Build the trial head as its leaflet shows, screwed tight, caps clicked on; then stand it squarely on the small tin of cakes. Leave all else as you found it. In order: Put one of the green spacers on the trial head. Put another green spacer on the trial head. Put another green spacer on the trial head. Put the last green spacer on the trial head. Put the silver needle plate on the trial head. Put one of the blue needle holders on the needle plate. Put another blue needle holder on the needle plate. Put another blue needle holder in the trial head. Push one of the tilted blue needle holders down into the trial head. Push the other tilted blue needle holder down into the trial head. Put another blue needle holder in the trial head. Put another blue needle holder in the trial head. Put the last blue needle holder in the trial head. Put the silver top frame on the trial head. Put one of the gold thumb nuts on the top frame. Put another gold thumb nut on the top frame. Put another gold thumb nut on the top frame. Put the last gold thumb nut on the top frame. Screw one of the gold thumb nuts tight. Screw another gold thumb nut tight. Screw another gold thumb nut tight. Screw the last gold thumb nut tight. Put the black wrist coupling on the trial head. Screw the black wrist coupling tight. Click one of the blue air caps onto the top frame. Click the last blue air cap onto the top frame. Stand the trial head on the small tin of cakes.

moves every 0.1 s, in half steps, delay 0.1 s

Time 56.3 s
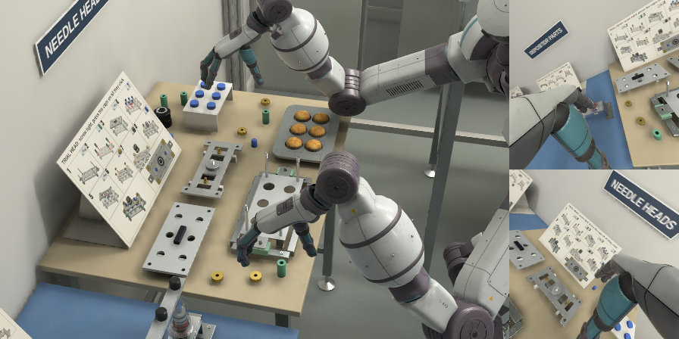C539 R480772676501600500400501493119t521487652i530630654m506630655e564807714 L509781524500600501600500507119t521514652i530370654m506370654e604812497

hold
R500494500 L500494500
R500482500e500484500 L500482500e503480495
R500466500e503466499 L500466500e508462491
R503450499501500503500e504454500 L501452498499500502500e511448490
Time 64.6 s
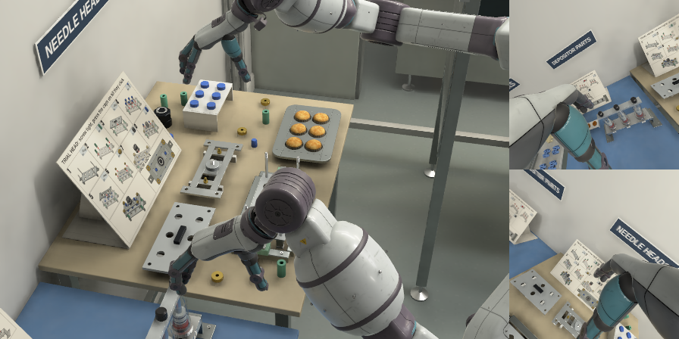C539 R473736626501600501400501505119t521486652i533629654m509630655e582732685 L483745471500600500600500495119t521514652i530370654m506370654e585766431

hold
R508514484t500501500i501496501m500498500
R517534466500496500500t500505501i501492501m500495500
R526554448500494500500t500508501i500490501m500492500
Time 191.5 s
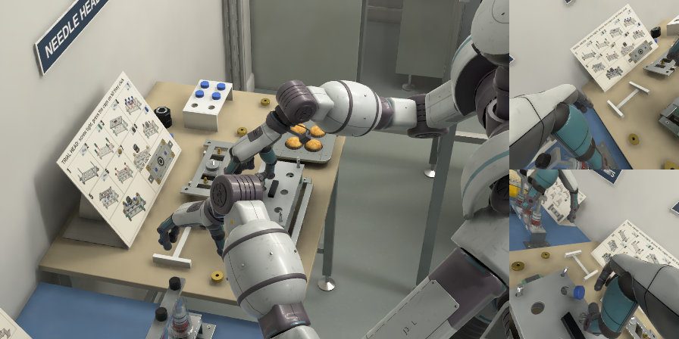C539 R491804610496600499403496478019t525530634i526583635m509556579e613793663 L464794540500600500591500459119t522514652i530370653m506370655e532776429

R475486605502496501500t497499500i499502500m500498509
R475486605500496500500m499500507
R475484601500496500500m499501505
R476484599500496500500
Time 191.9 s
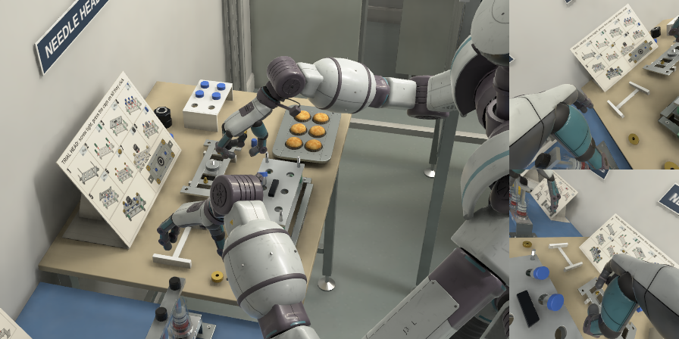C539 R485801632497600499403496475020t524530633i525587635m508554590e615784672 L464794540500600500591500459119t522514652i530370653m506370655e532777429

R475484601502496501500m500500502e498472522
R475488601500496500500
R475490598500496500500
R475494601
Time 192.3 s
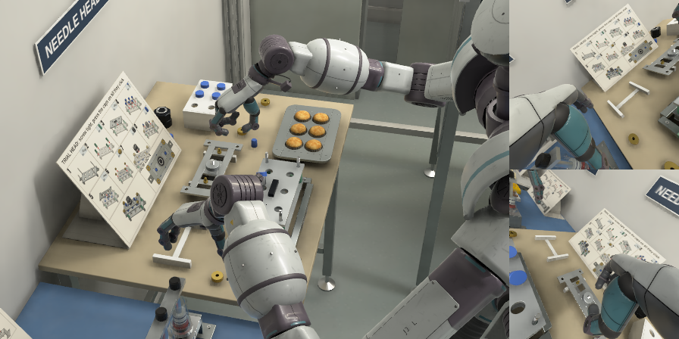C539 R480798654497600498404496472021t524530633i525587635m508554593e614777677 L464794540500600500591500459119t522514652i530370653m506370655e532777429

R475498601502498501500
R475502601500496500500
R475506601500496500500
R475508601502496501500
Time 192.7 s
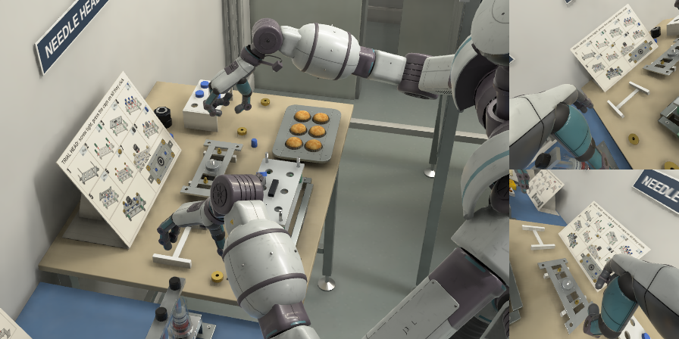C539 R474798676497600498405496469021t524530633i525587635m508554593e610772680 L464794540500600500591500459119t522514652i530370653m506370655e532777429

R475508598
R475508598502498501500
R475510601500496500500
R475508601
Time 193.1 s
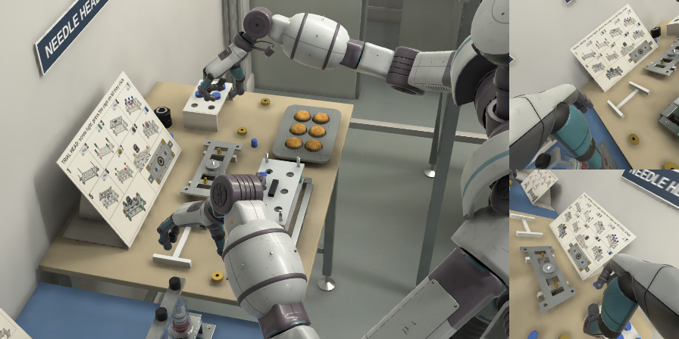C539 R469799698496600498406496467020t524530633i525587635m508554593e602768681 L464794540500600500591500459119t522514652i530370653m506370655e532777429

R475508598503496499500
R475508594
R475506586503498499500
R482504569503498499500
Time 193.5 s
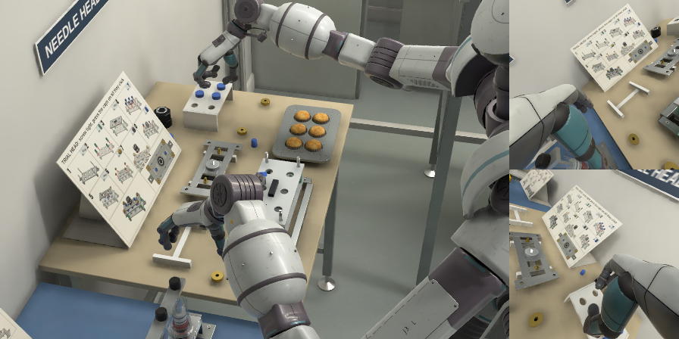C539 R463801719496600497407495464020t524530633i525587635m508554593e587761680 L464794540500600500591500459119t522514652i530370653m506370655e532776429

R488502547
R494502525
hold
hold
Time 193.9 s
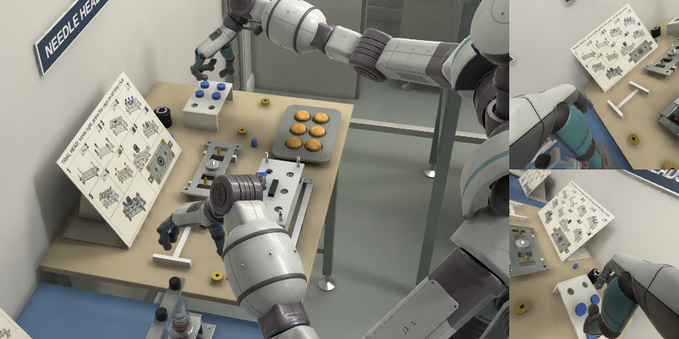C539 R461801728496600498407496463020t524530633i525587635m508554593e576753678 L464794540500600500591500459119t522514652i530370653m506370655e532777429

hold
hold
hold
hold
R500522500
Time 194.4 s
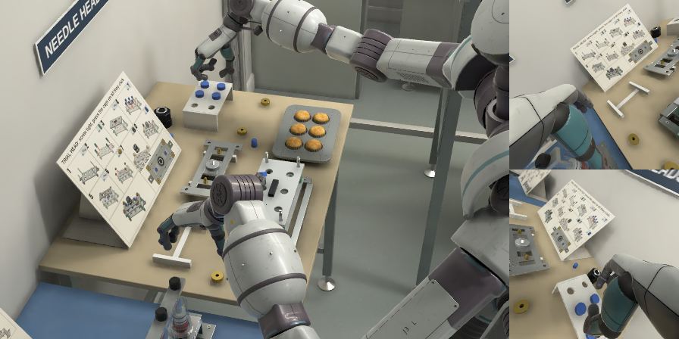C539 R461801728496600498407496464020t524530633i525587635m508554593e577753678 L464794540500600500591500459119t522514652i530370653m506370655e532777429

R500546500
R500566500
R499568502
R499560502
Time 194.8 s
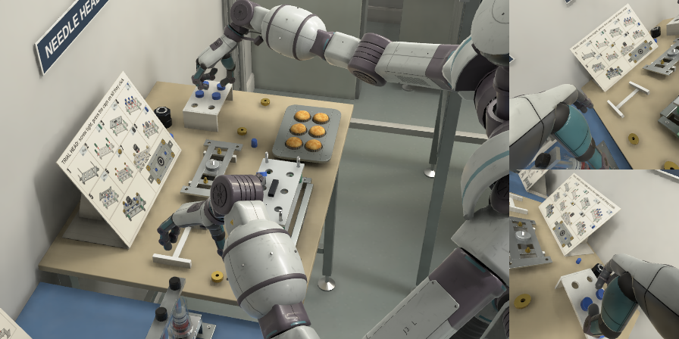C539 R461812728496600498407496464020t524530633i525587635m508554593e575755676 L464794540500600500591500459119t522514652i530370653m506370655e532777429

R502542501
R500522500
hold
hold
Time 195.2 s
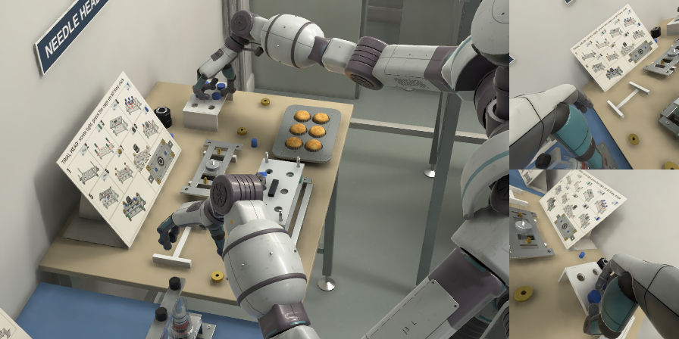C539 R461819729496600498407496464020t524530633i525587635m508554593e573757674 L464794540500600500591500459119t522514652i530370653m506370655e532776429

R500504500500498500500
Rt501500501
hold
hold
hold
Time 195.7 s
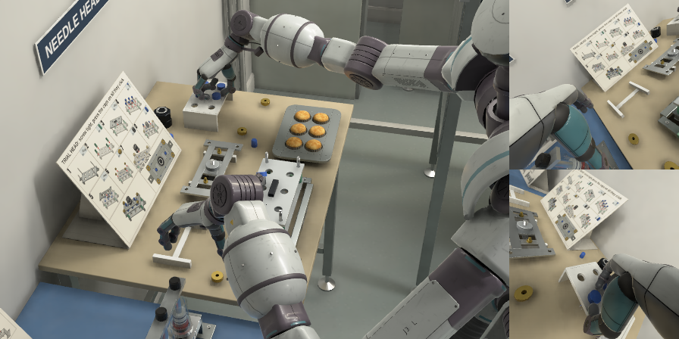C539 R461819729496600499407496463020t524530633i525587635m508554593e573756674 L464794540500600500591500459119t522514652i530370653m506370655e532777429

R500502500t500501500i500498500
Rt500505500i500495500
hold
Ri500495500
Ri500495500
Rt500496500i500495500
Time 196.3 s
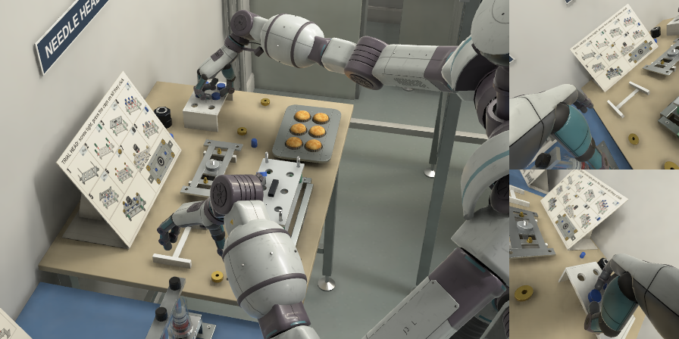C539 R462819729496600499407496463014t524534633i526582635m508554593e573757674 L464794540500600500591500459119t522514652i530370653m506370655e532777429

Rt500498500i500499500
Rt500501499i500499499m500500498
Rt501504499i500499499m500499496
R500502500t501504499i501498499
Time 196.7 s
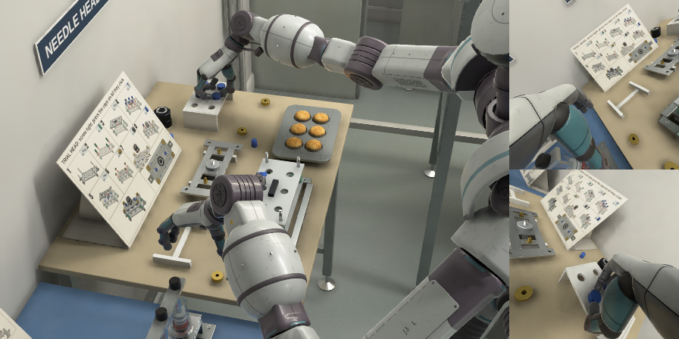C539 R461819729496600498407496463013t524533632i526579635m508554592e573757674 L464794540500600500591500459119t522514652i530370653m506370655e532777429

R500502500i500497499m500500496
Rt500502500m500500496
Rm500500496
Rm500500496
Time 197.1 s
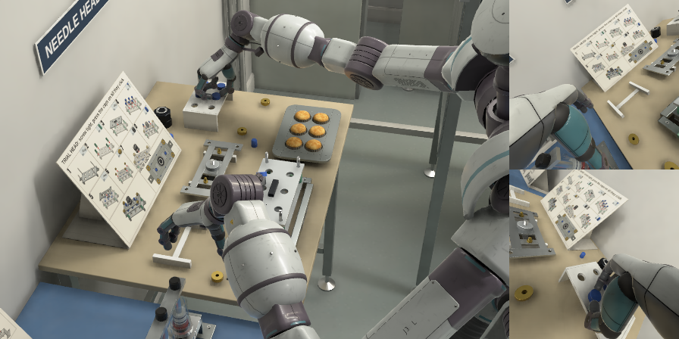C539 R462819729496600498407496463011t524535632i526579635m508554586e573757674 L464794540500600500591500459119t522514652i530370653m506370655e532777429

R498504499
Rm500501497
hold
hold
R500498500
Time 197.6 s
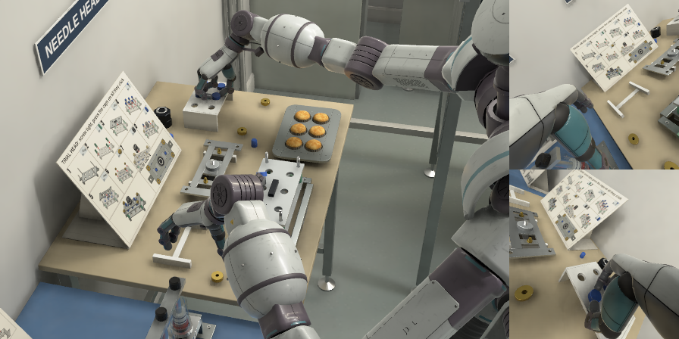C539 R462819729496600498407496463011t524535633i526579635m508555582e573757674 L464794540500600500591500459119t522514652i530370653m506370655e532777429

R500492500
R497484501
R498476499
hold
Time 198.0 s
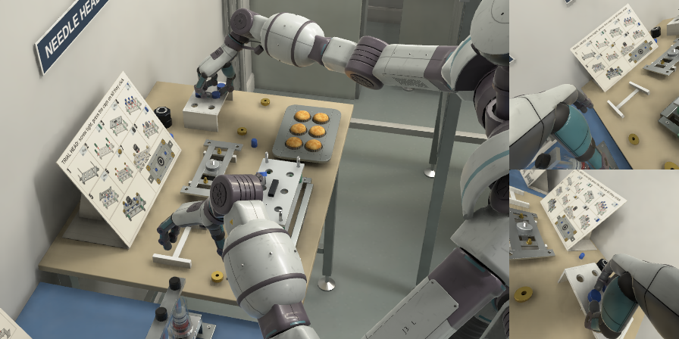C539 R461817729496600499407496463011t524535633i526579635m508555582e573757674 L464794540500600500591500459119t522514652i530370653m506370655e532777429

R500496500
hold
R500500500
hold
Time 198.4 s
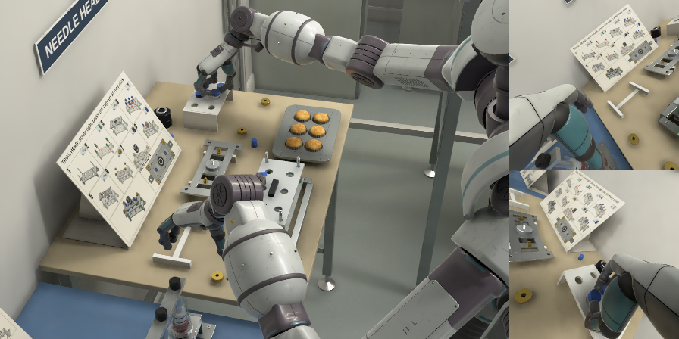C539 R461816729496600498407496463011t524535633i526579635m508555582e574756675 L464794540500600500591500459119t522514652i530370653m506370655e532777429

hold
R500482500
R500460500
R499438502
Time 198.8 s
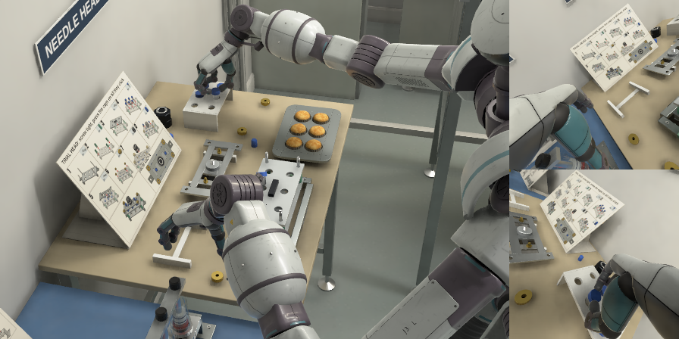C539 R461813729496600498407496463011t524535633i526579635m508555582e574756675 L464794540500600500591500459119t522514652i530370653m506370655e532777429

R502428501
R502426501
R500432500
R500444500
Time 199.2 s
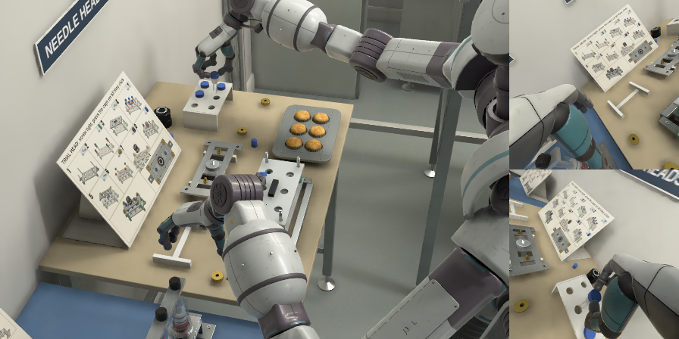C539 R461798729496600499407496463011t524535633i526579635m508555582e576753678 L464794540500600500591500459119t522514652i530370653m506370655e532776429

R500460500
R500480500
R500494500
R500500500
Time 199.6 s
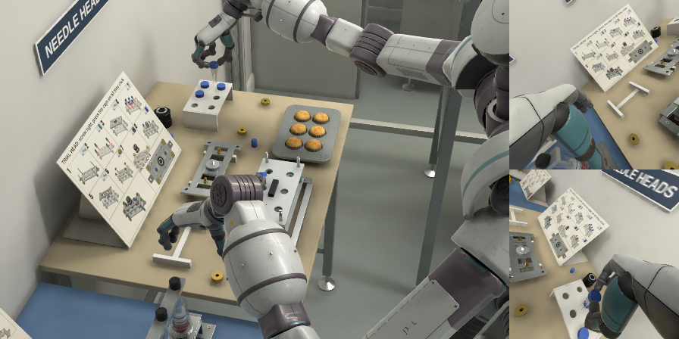C539 R462791729496600498407496463011t524535633i526579635m508555582e577750680 L464794540500600500591500459119t522514652i530370653m506370655e532777429

hold
B501500499
B504500489
B510500472
B516500455
B519500446
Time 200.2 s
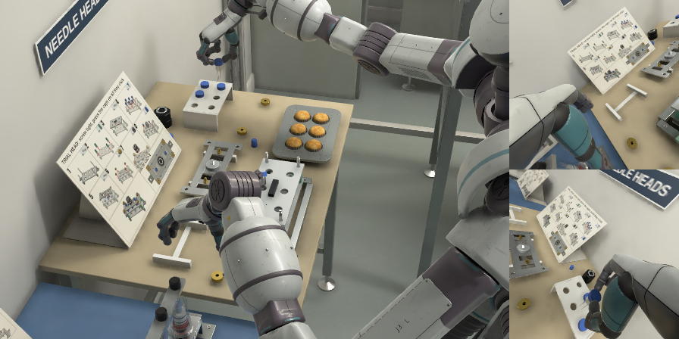C539 R467790734496600499406496466011t524535633i526579635m508555582e580750682 L463794546500600501590501456119t522514652i530370653m506370655e527777432

B519500447
B516500458
B509500476
hold
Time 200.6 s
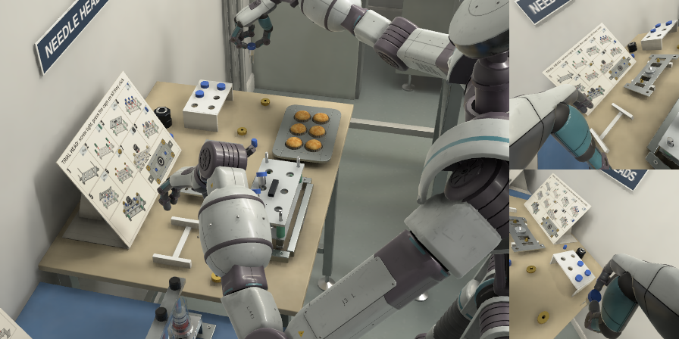C539 R492791759496600499402496481011t524535633i526579635m508555582e596750688 L459795573500600500582500443119t522514652i530370653m506370655e505777450

hold
hold
hold
hold
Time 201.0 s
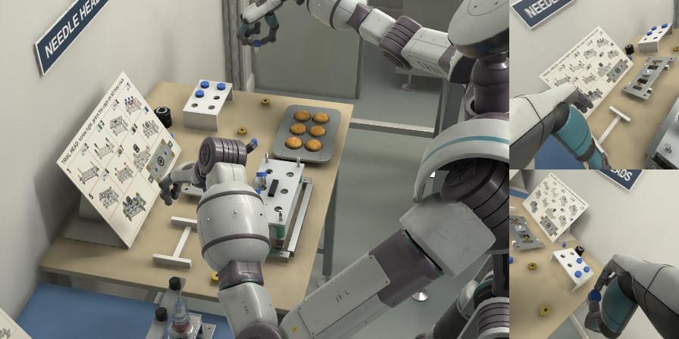C539 R495790759496600499402496482011t524535633i526579635m508555582e597750689 L460794574500600500581500442119t522514652i530370653m506370655e504776452

hold
hold
hold
hold
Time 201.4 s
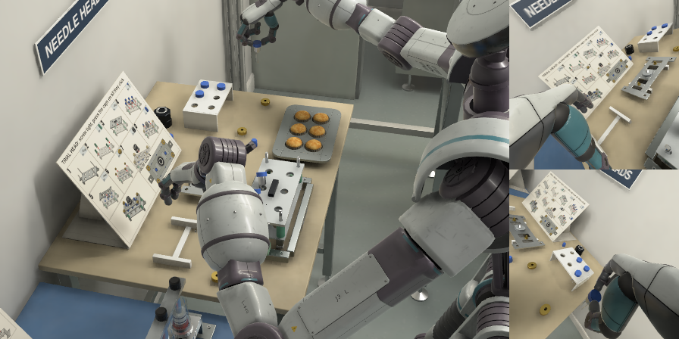C539 R494791760496600499402496482011t524535633i526579635m508555582e597750689 L459794575500600500581500442119t522514652i530370653m506370655e504777452

hold
R499482497t500503499i501495498m500501499
R501466487500498500500i501494498m500501498
R507472457500490500500t500505499i501493498
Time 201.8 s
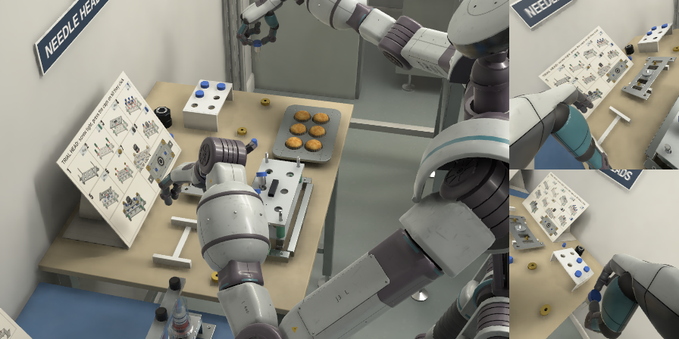C539 R494790760496600499402496482011t524535633i526579635m508555581e598750689 L459794575500600500581500442119t522514652i530370653m506370655e504777452

R511490424500484500500t500505498m500500498
R514500404500482500500
R513500394500478500500
R513502392497476501500
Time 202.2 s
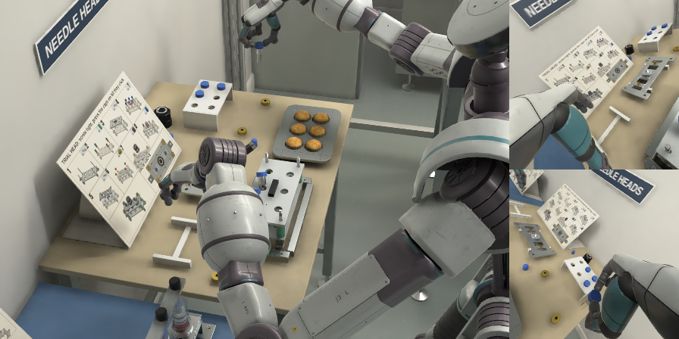C539 R496786745496600500404496473011t524535633i526578635m508555579e607757689 L459794575500600500581500442119t522514652i530370653m506370655e504777452

R514500390496478500500
R514502390498478499500
R512502389497478501500
R512502389496476500500
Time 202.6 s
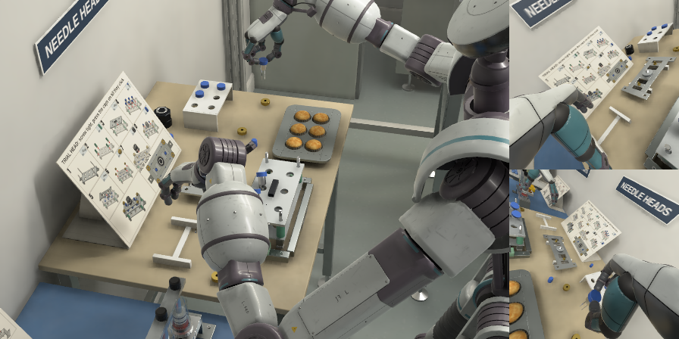C539 R499786721496600500410497457011t524535633i526578635m508555579e618764687 L459794575500600500581500442119t522514652i530370653m506370655e504777452

R512502389497476498500
R512502389498478499500
R511502388497478501500
R512502389497476501500
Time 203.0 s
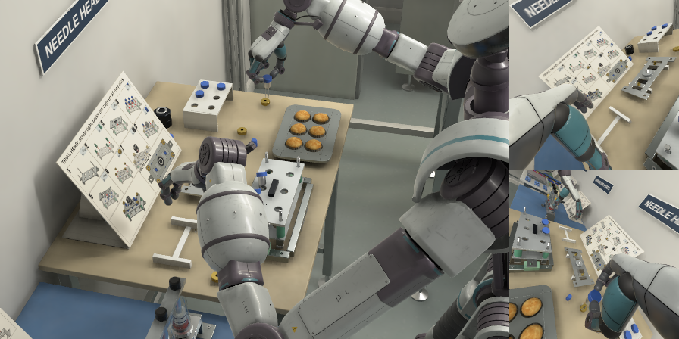C539 R502787697497600499418497442011t524535633i526578635m508555579e623769685 L459794575500600500581500442119t522514652i530370653m506370655e504777452

R512502389498476499500
R512502389498478499500
R511502388496478500500
R511502388496478500500
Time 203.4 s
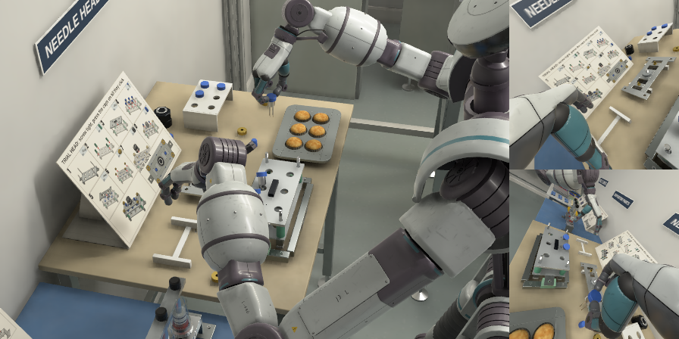C539 R505787673497600499429497429011t524535633i526578635m508555579e626773682 L459794575500600500581500442119t522514652i530370653m506370655e504776452

R511500388498476499500
R512500389498476499500
R511502388498478499500
R511502388497478501500
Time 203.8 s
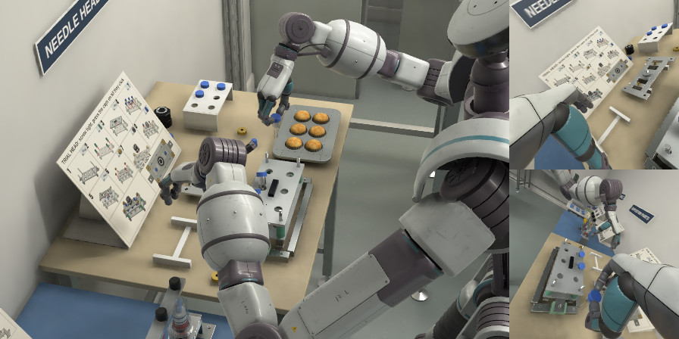C539 R508787651497600498441496420011t524535633i526578635m508555579e623777679 L459794575500600500581500442119t522514652i530370653m506370655e504776452

R511500388497478501500
R511502388498478499500
R510502392498478499500
R510504404498480499500
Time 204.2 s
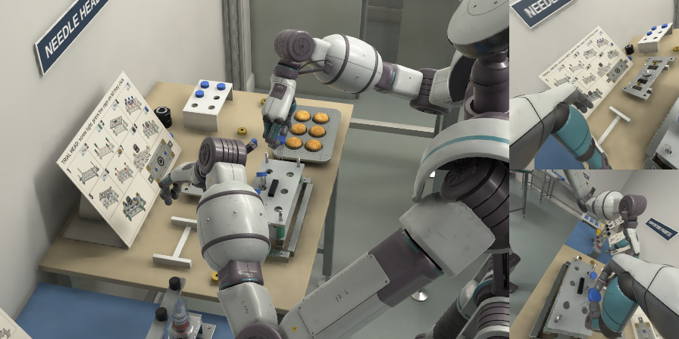C539 R511788624498600497456496410011t524535633i526578635m508555579e617782675 L459794575500600500581500442119t522514652i530370653m506370655e504777452

R508508422499484502500
R504522453497490501500
R502530482498496499500
R501522498
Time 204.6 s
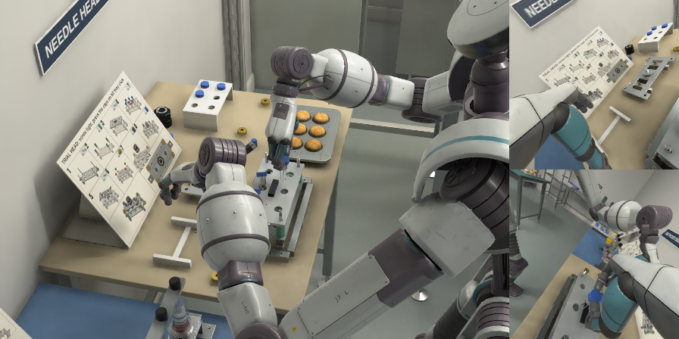C539 R513790607498600496467496406011t524535633i526578635m508555579e612786670 L459794575500600500581500442119t522514652i530370653m506370655e504776452

hold
hold
hold
hold
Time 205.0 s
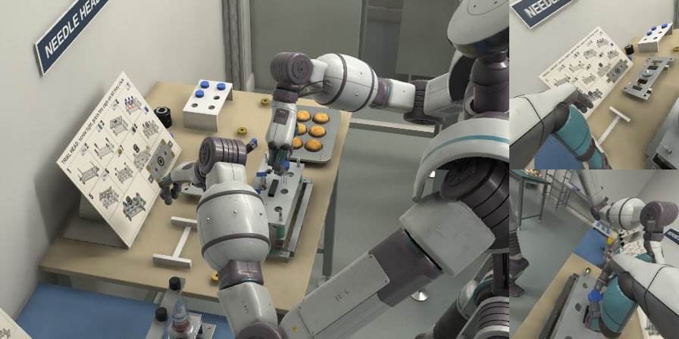C539 R513793607499600496468496405011t524535633i526578635m508555579e613786670 L459794575500600500581500442119t522514652i530370653m506370655e504776452

hold
R500500500
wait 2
R500502500
R499506497e503508492
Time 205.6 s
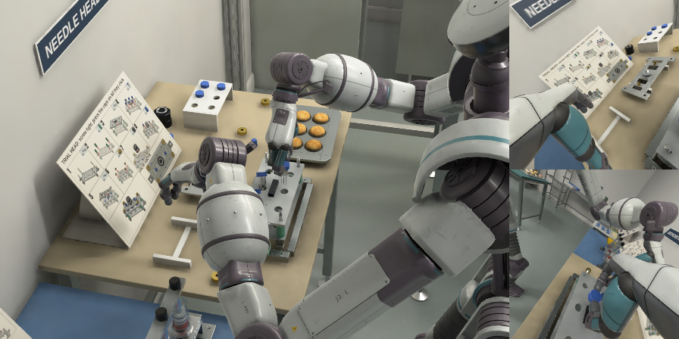C539 R513793607499600496468496405011t524535633i526578635m508555579e613787670 L459794575500600500581500442119t522514652i530370653m506370655e504777452

R500510496e503510492
R502510497
R501512498
R501510498
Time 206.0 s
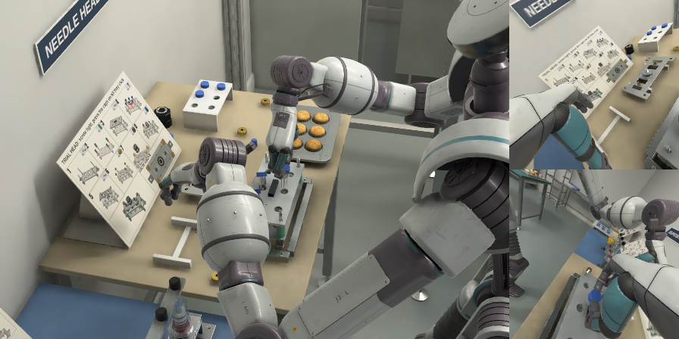C539 R513795606499600496468496405011t524535633i526578635m508555579e613788669 L459795575500600500581500442119t522514652i530370653m506370655e504777452

R501512498
R500512500
R500510500
R500510500
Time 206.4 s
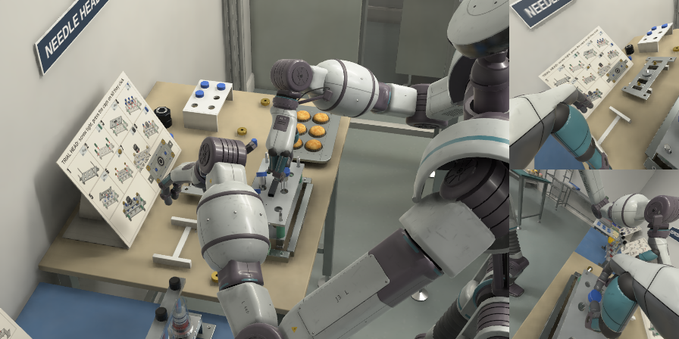C539 R513798606499600496468496405011t524535633i526578635m508555579e614789668 L459794575500600500581500442119t522514652i530370653m506370655e504777452

R500512500
R500512500
R500510500
R500510500
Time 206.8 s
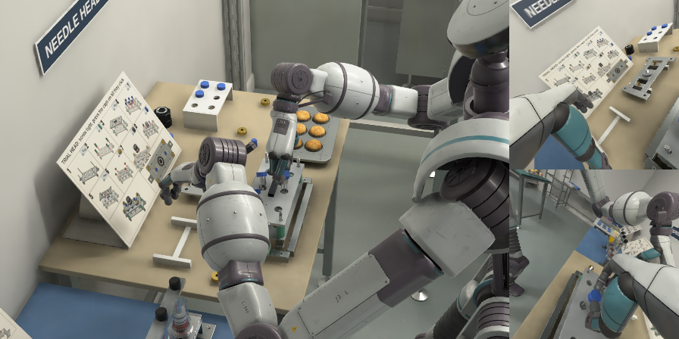C539 R513800606499600496468496405011t524535633i526578635m508555579e615789668 L459794575500600500581500442119t522514652i530370653m506370655e504777452

R500512500
R500512500
R500512500
R500512500
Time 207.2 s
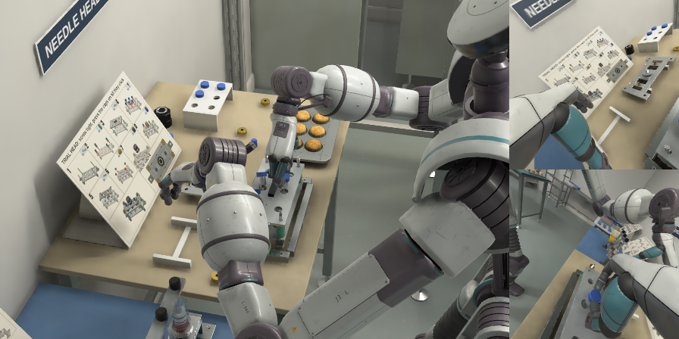C539 R513802606499600496468496405011t524535633i526578635m508555579e616790667 L459794575500600500581500442119t522514652i530370653m506370655e504777452

R500512500
R500510500
R500508500
hold
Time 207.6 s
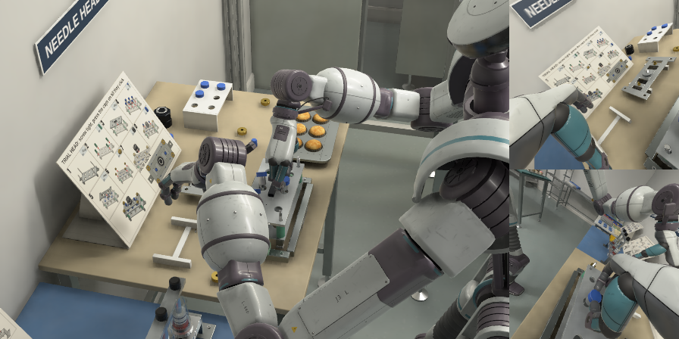C539 R513805606499600496468496405011t524535633i526578635m508555579e617790667 L459794575500600500581500442119t522514652i530370653m506370655e504777452

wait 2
R500502500
R498506499
R498510499
R500510500
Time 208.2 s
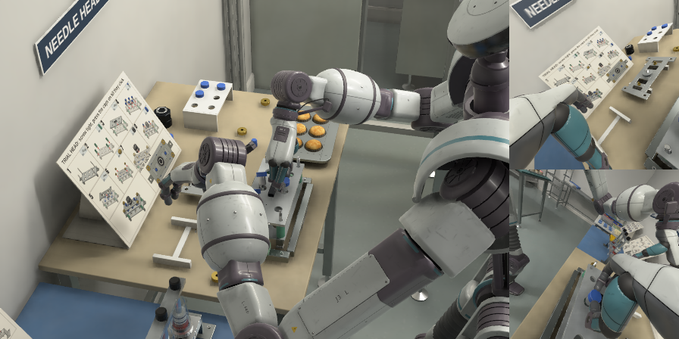C539 R513806606499600496468496405011t524535633i526578635m508555579e617791667 L459794575500600500581500442119t522514652i530370653m506370655e504777452

R500510500
R500510500
R500510500
R500510500
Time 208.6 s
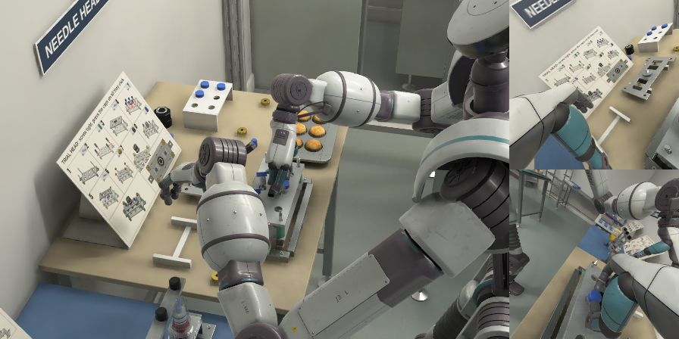C539 R513808606499600496468496405011t524535633i526578635m508555579e618791666 L459794575500600500581500442119t522514652i530370653m506370655e504777452

R500510500
R500510500
R500510500
R500510500
